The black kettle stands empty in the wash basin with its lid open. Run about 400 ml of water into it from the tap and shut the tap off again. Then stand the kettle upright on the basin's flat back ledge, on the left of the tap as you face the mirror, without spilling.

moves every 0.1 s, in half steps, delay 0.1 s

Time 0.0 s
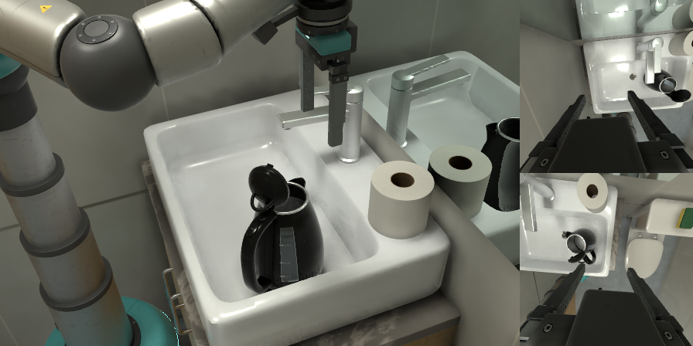C540 R514612406500600500534500406080e460562367 L499600527499600500534500406080e436563529

hold
R499502501
R493508505504506501500
R484518509510512507500
R471530514518520510500e485504481
R462538522525530514500e479500473
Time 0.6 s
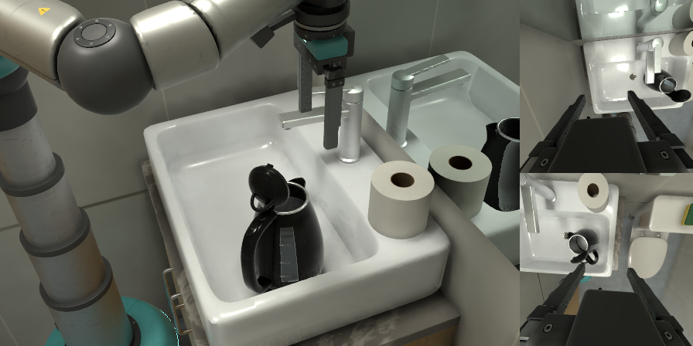C540 R513613407499600502531503405080e459563366 L499600527499600500534500406080e436563529

R449542527529542521500e470504468
R438542533531554528500e467502465
R433538536533564535500e458502460
R431528535536574543500e452500457
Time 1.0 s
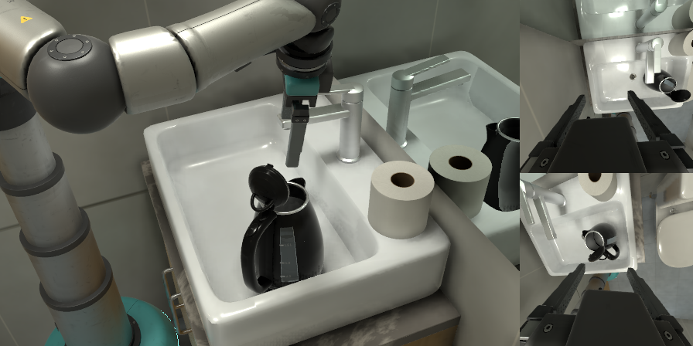C540 R501623413487596526497526403080e453563359 L499599527499600500534500406080e436563529

R434518532535584551500e448490456
R442510526531592558500e448484459
R454504518528598565500
R471502506526602569500
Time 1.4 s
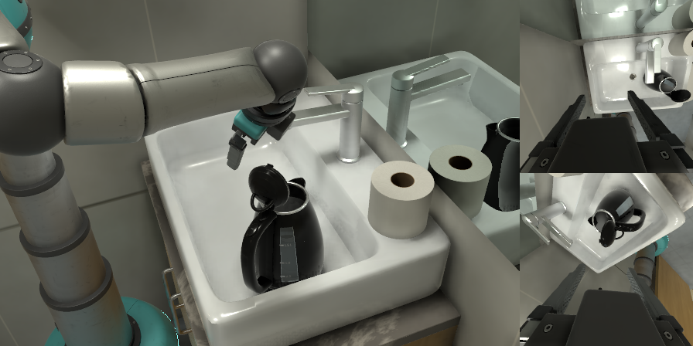C540 R488627420481581555440535428080e443562350 L499599527499600500534500406080e436563529

R487502491522604571500
R496506475516602569500
R504510463513596566500
R506516454510590560500
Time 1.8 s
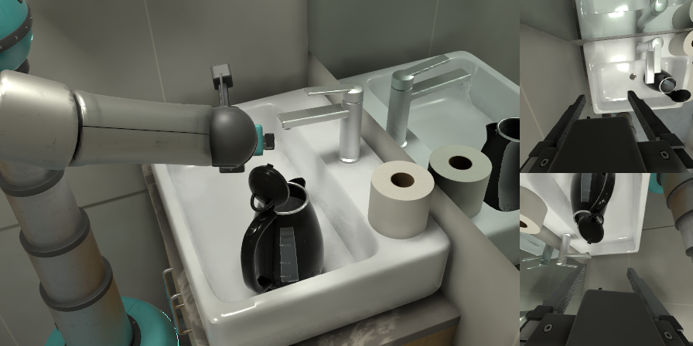C540 R482628418501562578401490508080e432555343 L499600527499600500534500406080e436563529

R506520449509580553500
R503518449505566545500
R502516456503552535500
R500512467501536523500
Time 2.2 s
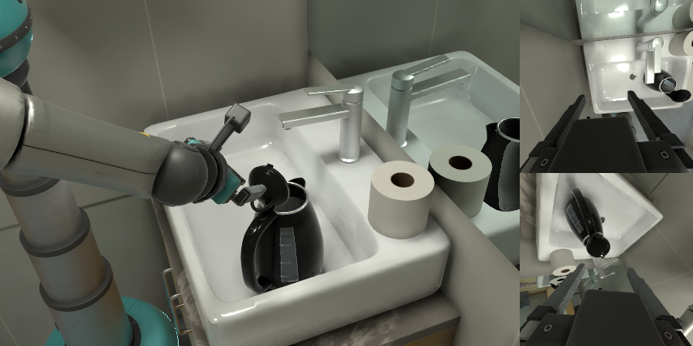C540 R483632408523563574435453560080e425549341 L498600527499600500534500406080e436563529

R500508482501520511500
hold
R500500500
R499498501500500500500
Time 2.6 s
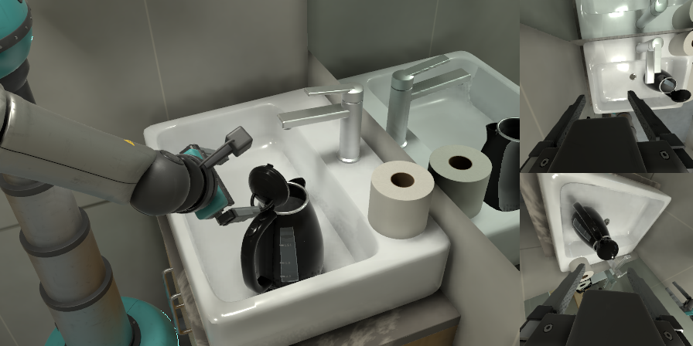C540 R483634403529565570453446570080e423546341 L499600527499600500534500406080e436563529

hold
R500500500500500500486
R501504501502506504500
R502506504505514510500
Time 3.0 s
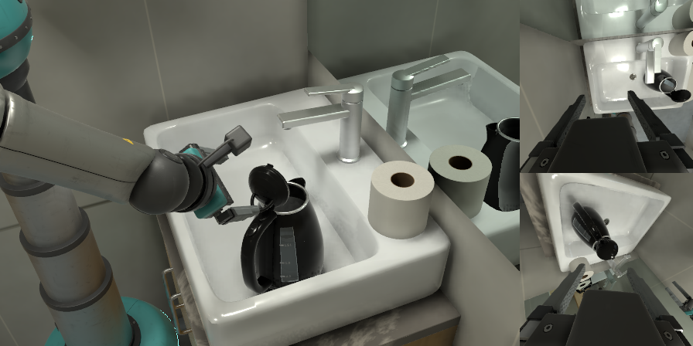C540 R483634403529565570453446570076e423546340 L499600527499600500534500406080e436563529

R502510507508524518500
R502512507510534525500
R503514508513542530500
R503516508514546532500
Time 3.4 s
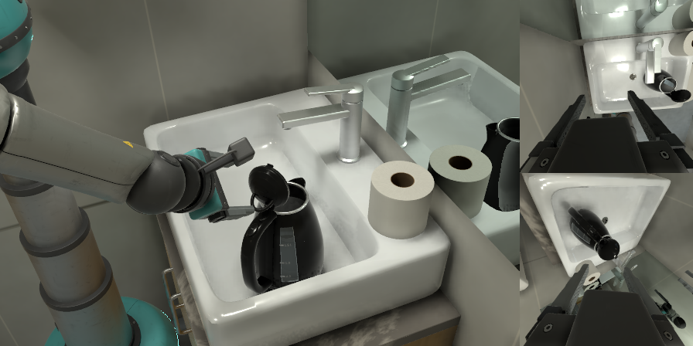C540 R484636404533566568473437573066e424547341 L499600527499600500534500406080e436563529

R502518510514546532500
R502518510513546533500
R500520508515546535500
R503518508514546532500
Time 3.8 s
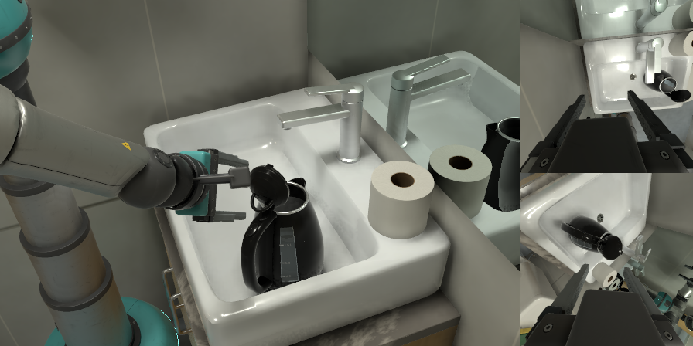C540 R484639406539568562516428568066e425548341 L499600527499600500534500406080e436563529

R502518510514546532500
R500518508514546532500
R500518508513546533500
R502518510513546533500
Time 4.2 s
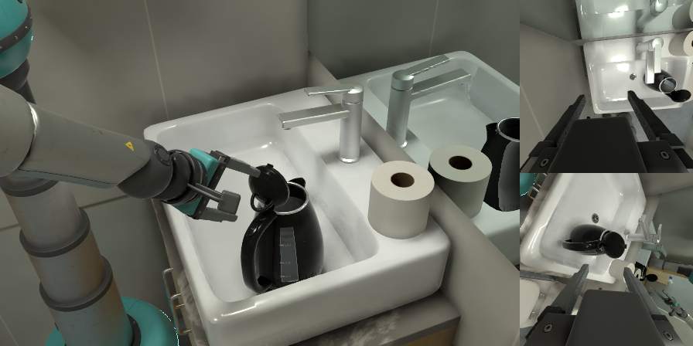C540 R484644408543572555555431547066e427552341 L499600527499600500534500406080e436563529

R499520510516546533500
R500518508516546533500
R499522510513544533500
R499528510513544533500
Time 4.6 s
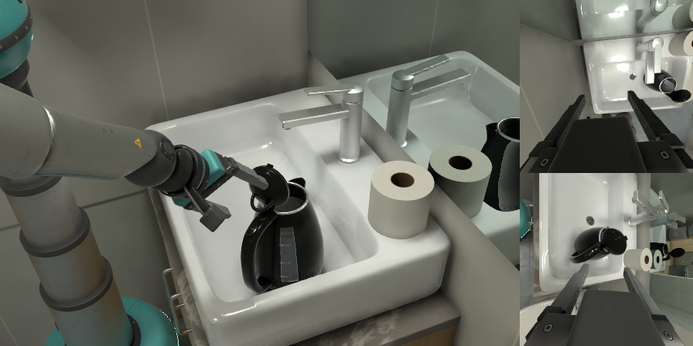C540 R484647410543576549579443520066e429555342 L499600527499600500534500406080e436563529

R500532508514546532500
R499538507514546532500
R498548509513546533500
R499552510513546533500
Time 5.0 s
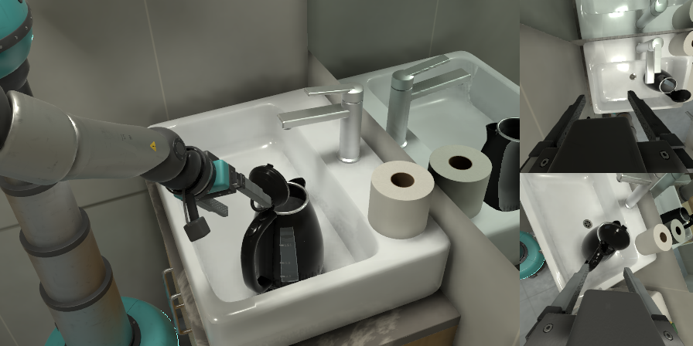C540 R484655412538582542593468480066e433561345 L499600527499600500534500406080e436563529

R499552510513542530500
R499550507513536525500
R497538506508526518500
R499524504505516512500
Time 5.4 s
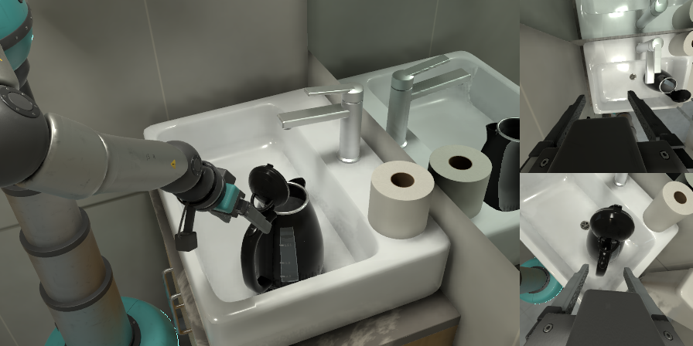C540 R484666414531586539586492449066e437569348 L499600527499600500534500406080e436563529

R500512503503508505500
hold
hold
R500500500500500500480
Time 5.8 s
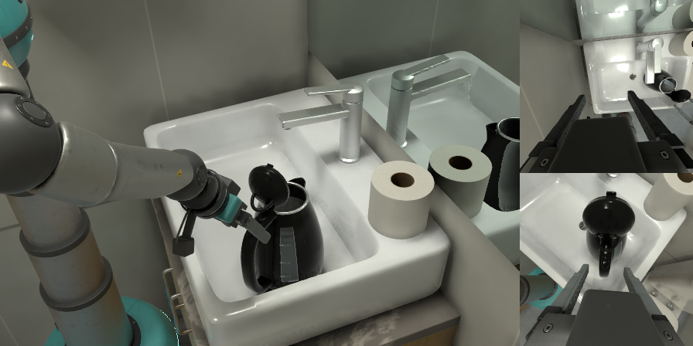C540 R483670414530587539582498443066e438572350 L499600527499600500534500406080e436563529

R503510505503500497500
R509524514507500495500
R514540523512500492500
R520552532518500489500
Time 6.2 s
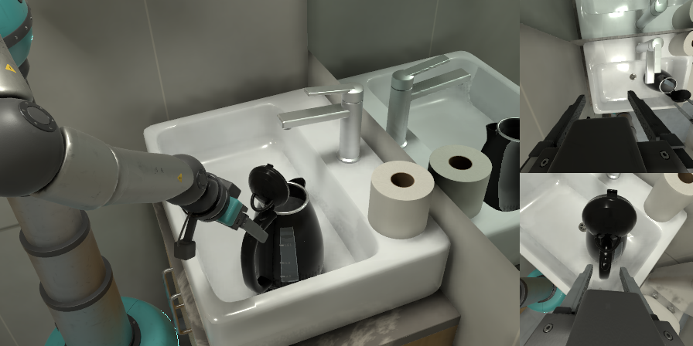C540 R484672416531586541582498442047e438574351 L498600527499600500534500406080e436563529

R520556534519500488500
R520552532518500489500
R514538523514500491500
R511524515510500492460
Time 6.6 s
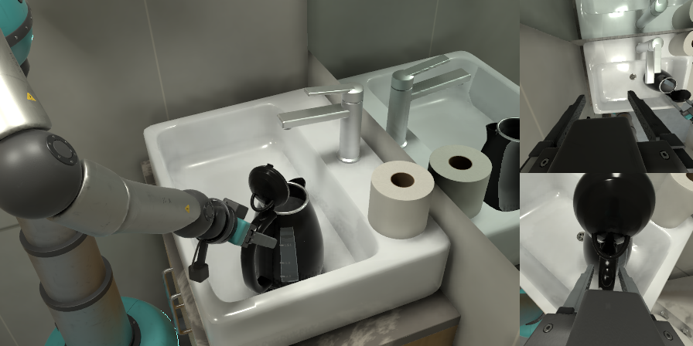C540 R488684423538576552582499442046e438588357 L499600527499600500534500406080e436563529

R508518510505500494460
R508512510503500497460
R505508507501500499464
hold
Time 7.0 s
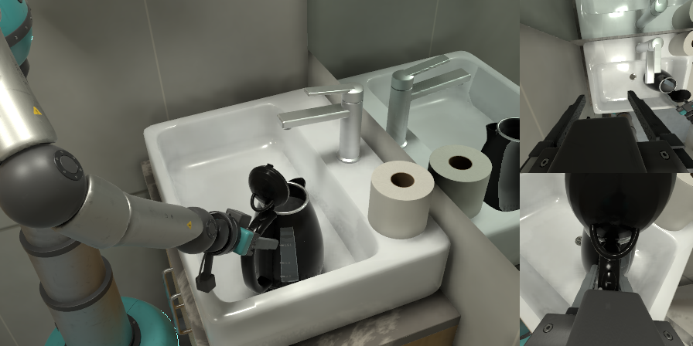C540 R490688426541572556582499442032e436593360 L499600527499600500534500406080e436563529

hold
R500490503
R498482509
R495476530
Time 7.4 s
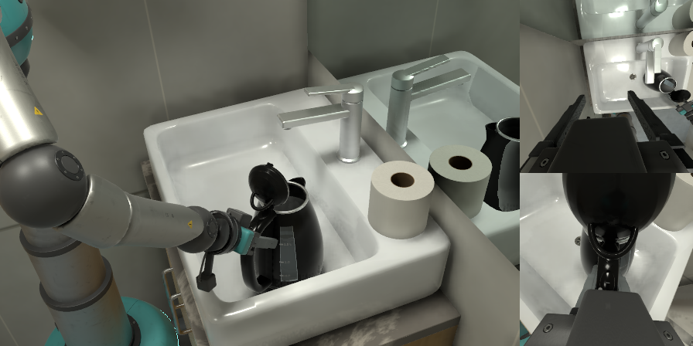C540 R490688426541573556582499442026e436594360 L499600527499600500534500406080e436563529

R492478554504500496500
R488486576
R486490584
R492492592508498494500
